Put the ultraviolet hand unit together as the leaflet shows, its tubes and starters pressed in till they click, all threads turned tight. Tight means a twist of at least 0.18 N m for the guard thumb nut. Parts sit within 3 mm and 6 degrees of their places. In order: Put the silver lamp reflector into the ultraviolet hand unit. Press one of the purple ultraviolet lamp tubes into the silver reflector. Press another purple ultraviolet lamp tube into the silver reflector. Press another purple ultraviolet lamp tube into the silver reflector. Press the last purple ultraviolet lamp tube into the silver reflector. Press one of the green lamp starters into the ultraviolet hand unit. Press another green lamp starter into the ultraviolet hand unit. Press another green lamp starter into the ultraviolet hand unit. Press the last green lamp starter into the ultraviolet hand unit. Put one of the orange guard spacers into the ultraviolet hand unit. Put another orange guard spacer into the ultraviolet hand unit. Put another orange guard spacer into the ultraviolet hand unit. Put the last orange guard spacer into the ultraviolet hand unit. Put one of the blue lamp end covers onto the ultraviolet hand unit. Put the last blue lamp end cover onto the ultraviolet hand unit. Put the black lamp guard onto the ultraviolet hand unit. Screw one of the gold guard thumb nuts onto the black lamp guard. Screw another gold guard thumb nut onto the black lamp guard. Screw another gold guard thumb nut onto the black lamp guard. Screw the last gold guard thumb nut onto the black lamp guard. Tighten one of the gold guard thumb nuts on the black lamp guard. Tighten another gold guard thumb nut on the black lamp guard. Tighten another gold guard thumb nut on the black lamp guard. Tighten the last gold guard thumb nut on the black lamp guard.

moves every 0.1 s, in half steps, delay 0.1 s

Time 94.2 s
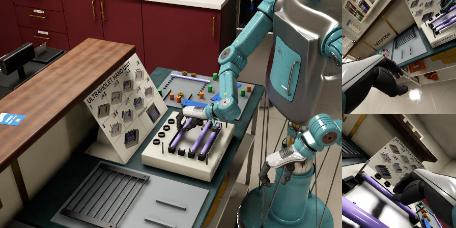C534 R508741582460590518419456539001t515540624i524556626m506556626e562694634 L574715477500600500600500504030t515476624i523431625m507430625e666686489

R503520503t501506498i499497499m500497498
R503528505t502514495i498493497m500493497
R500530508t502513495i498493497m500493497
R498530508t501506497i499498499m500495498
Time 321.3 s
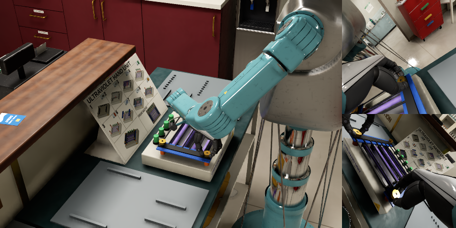C534 R554737597501600500400501505018t508531624i524564625m507565625e642688632 L528737539500600500403500526018t520469624i524436625m506435625e528664488

Rt500499500m500502500 Lt498502500i500498500m500498500
Rt501498500i500502500m500503500 Lt498502500i500497500m500497500
Rt501496500i500504500m500504500
Ri500503500 Lm500499500
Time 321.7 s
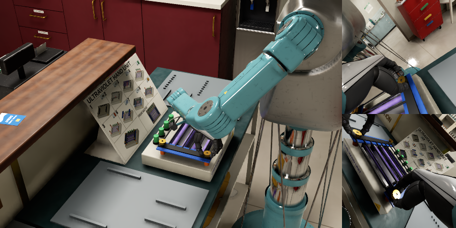C534 R554737597501600500400501506022t507529624i524566625m507568625e642688632 L528737539500600500404500527024t519472624i524433625m505432625e528664488

Rt501496500m500500499 Lm500501500
Rt504498500m500499500
R500498500t505498501 L500496500t500501500
R500478500t505499501i499501500m500500501 L500474500t498502500i500499500m500499500
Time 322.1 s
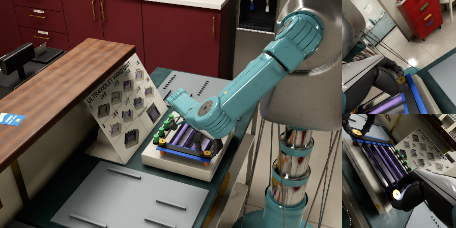C534 R554737597501600500400501506028t510525624i524568625m507569625e642688632 L528737539500600500404500527025t518472624i524432625m505432625e528664488

R498456500500498500500 L498448500500498500500t498503500m501499500
R488446507500486500500t502500500 L491444504500478500500t498503500
R472446514500468500500t502500500 L481456510500452500500t498502500i499499500
R452448521500446500500 L470468513500426500500
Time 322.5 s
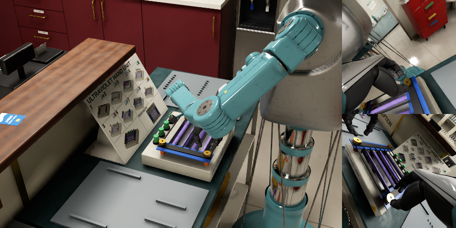C534 R553728597501600500400501499030t514524624i524569625m507569625e640688634 L527727540499600500401499517029t517475624i524432625m506431625e527662485

R436452528500428500500 L463472516500412498500
R427452532500418500500 L459474517500406498500m500499500
R426452534498416500500 L459474519500404500500
R424452533498416500500 L459472519502402500500
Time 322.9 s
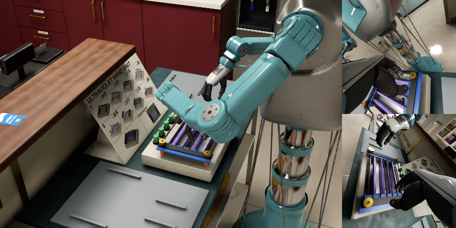C534 R539718603501600501414501449030t515524624i523569625m507569625e622681651 L519721543500600499411499455030t515475624i523431625m506431625e529660477

R424452535498416500500 L461472517502404500500
R424450533498416500500 L459474517502404500500
R425450532498416500500 L459474517500404500500
R431454529498422501500 L461474517500404500500
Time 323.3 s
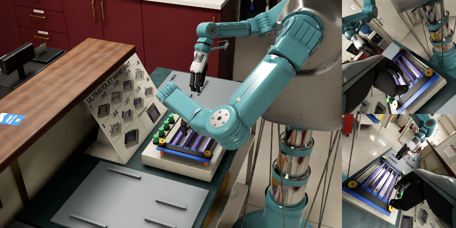C534 R524708610501600501458501409030t515524624i523569625m507569625e599667661 L511716547499600499461499408030t515475624i523431625m506430625e534657467

R441460525498432501500 L461474517502404500500
R463476516500456502500 L461472517502402500500
R486490505500482500500 L462472520502402500500
R500500502 L462472520502404500500
